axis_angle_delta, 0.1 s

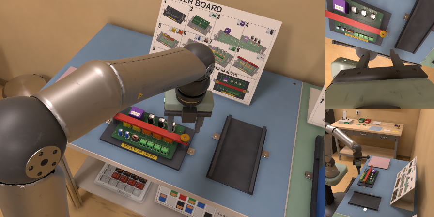R 437 -107 160, 1 0 -100, 41 -91 0, 60. Base. Camera -12 -209 760, 61 22 -76, 40 -91 6

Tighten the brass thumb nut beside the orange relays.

position: -2.1 -0.1 2.3; rotation: 0.06 0.99 0.10 0.3
base: 0.0 0.0 0.0
